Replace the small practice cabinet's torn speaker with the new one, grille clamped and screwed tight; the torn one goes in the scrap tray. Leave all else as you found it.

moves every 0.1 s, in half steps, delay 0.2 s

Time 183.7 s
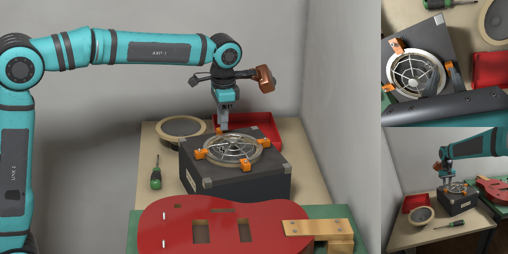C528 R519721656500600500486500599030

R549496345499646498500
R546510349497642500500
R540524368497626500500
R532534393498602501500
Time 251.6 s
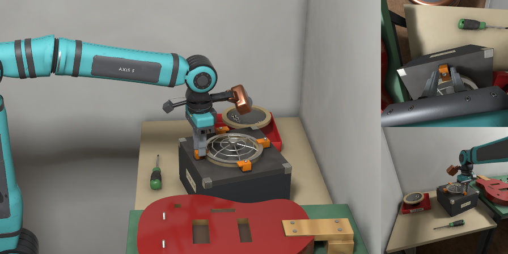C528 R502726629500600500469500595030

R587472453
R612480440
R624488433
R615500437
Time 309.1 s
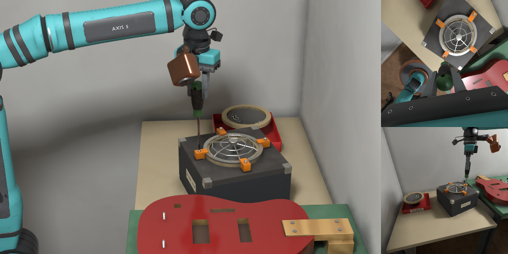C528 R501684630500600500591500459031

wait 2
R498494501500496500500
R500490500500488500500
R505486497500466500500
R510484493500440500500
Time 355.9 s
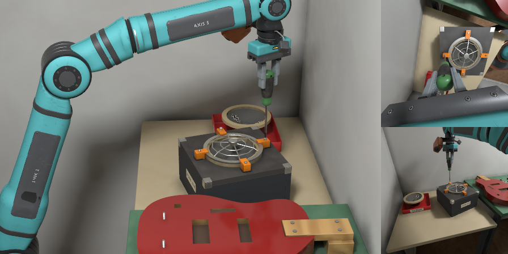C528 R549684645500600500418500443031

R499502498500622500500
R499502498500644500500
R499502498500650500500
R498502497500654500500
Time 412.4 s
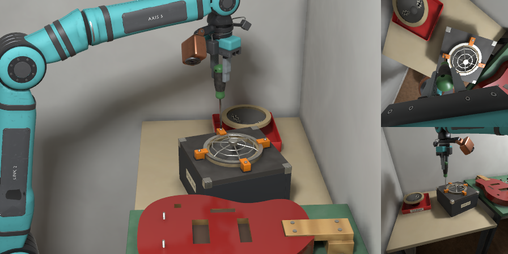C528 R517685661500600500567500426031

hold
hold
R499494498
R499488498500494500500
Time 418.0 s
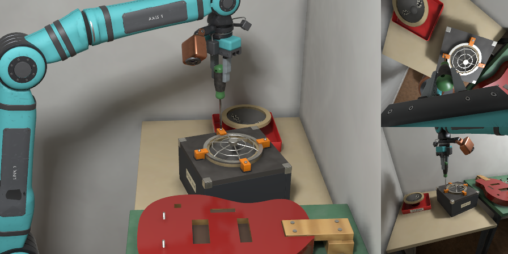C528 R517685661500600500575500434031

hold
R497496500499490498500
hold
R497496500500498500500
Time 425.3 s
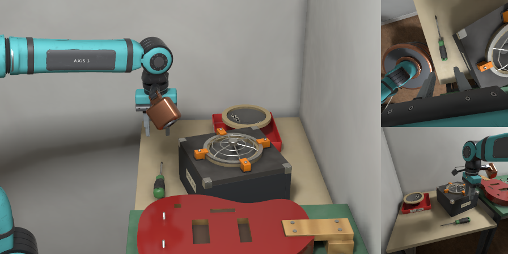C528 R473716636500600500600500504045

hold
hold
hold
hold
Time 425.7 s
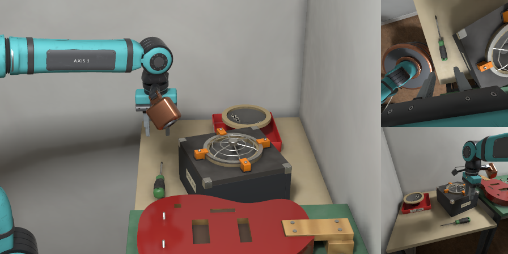C528 R473716636500600500600500504045

done
